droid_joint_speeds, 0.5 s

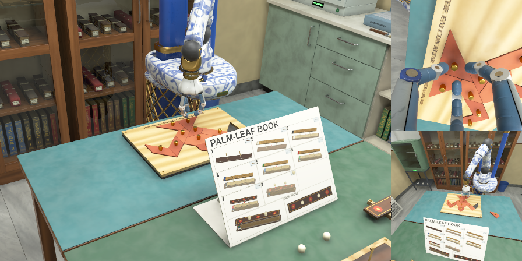R joints 15 25 -24 123 19 36 -44, 363 -219 72, 0 2 -100, 99 -16 0, 31, tips 0 -24 146, 20 12 146, -20 12 146. Torso joints 535. Base. Camera 1627 -1029 849, -72 48 -50, 53 85 4

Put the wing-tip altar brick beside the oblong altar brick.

[-0.44, -0.04, 0.10, -0.04, -0.11, 0.03, 0.39, 0.77, 0.000, 0.000, 0.000, 0.000, 0.000, 0.000, 0.000, 0.000, 0.000, 0.000, 0.000, 0.000, 0.000]
